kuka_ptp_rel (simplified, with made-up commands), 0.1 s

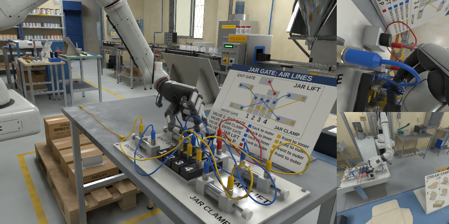R joints 7 49 99 125 -82 -77, 540 -309 89, -61 -58 -54, 67 -74 5, 0, tips 24 51 155, 26 78 157, 9 64 89, -15 62 79, -31 60 72. Torso joints 582. Base. Camera -2 -849 390, 63 72 -29, 76 -65 2

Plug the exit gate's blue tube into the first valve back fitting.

PTP_REL {A1 0.11, A2 0.01, A3 0.17, A4 -0.20, A5 0.12, A6 0.13}
GRIP(0.4)
